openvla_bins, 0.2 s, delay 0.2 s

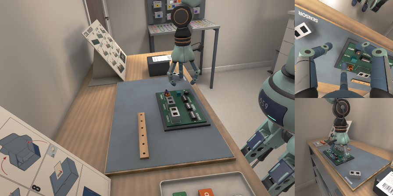R 147 -77 765, 10 85 52, -3 52 -85, 68, tips 0 -42 147, 36 21 147, -36 21 147. Base. Camera 417, -9 -85 -52

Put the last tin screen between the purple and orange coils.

125 113 156 132 165 151 122 128 128 128 128 128 128 128 128 128 128 128 128
